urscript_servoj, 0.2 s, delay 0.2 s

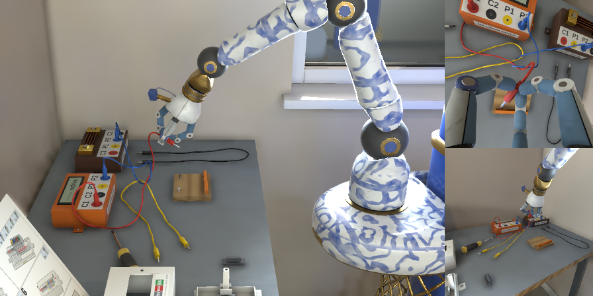R joints 12 16 -10 108 1 26 95, 561 -207 166, 46 -23 -86, -46 -89 -1, 6, tips 0 -14 132, 5 6 130, -7 8 130. Torso joints 456. Base. Camera 757 1198 833, -22 -87 -44, -97 24 1
servoj([0.2127, 0.2747, -0.1828, 1.8870, 0.0089, 0.4494, 1.6637])
rq_move(245)
set_thumb([0.000, -0.014, 0.132])
set_index([0.005, 0.006, 0.130])
set_middle([-0.007, 0.008, 0.130])
set_torso([0.456])
set_base([0.000, 0.000, 0.0000])

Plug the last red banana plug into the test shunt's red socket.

servoj([0.4098, 0.4281, -0.1345, 1.9744, -0.1911, -0.2795, 1.5491])
rq_move(255)
set_thumb([0.000, -0.001, 0.123])
set_index([-0.006, -0.003, 0.119])
set_middle([0.004, -0.003, 0.120])
set_base([0.000, 0.000, -0.0001])
